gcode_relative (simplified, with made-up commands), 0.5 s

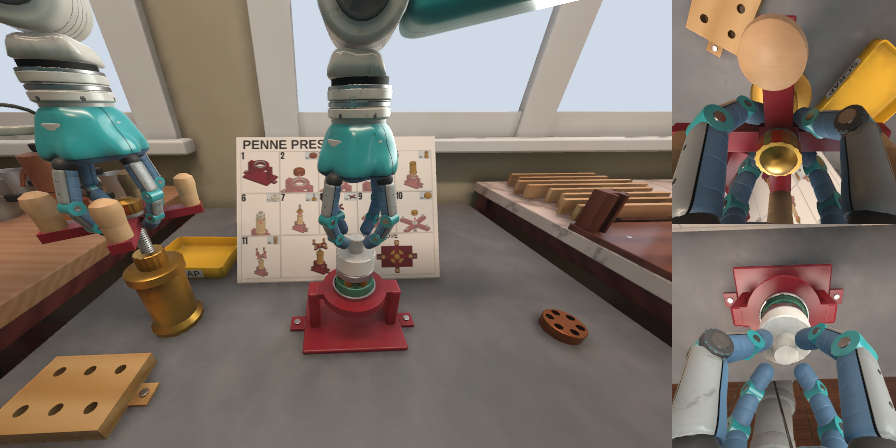R 410 -24 168, 0 -2 -100, -70 -71 1, 29, tips 0 -21 123, 21 0 123, 0 21 123, -21 0 123. L 423 257 181, 0 -1 -100, 22 97 -1, 29, tips 0 19 122, 23 0 122, 0 -23 122, -19 0 122. Base. Head 0 28. Camera 168 0 309, 88 0 -47, 0 -100 0

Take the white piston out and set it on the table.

T1 G91 G1 X-0.1 Y-0.5 Z-8.1 A0.0 B0.0 C0.0 S28.7
T2 G91 G1 X0.0 Y0.0 Z0.0 A0.0 B0.0 C0.0 S13.9
T2 M100 (index) -0.1 0.0 -1.2
T2 M100 (ring) 0.0 -1.0 0.1
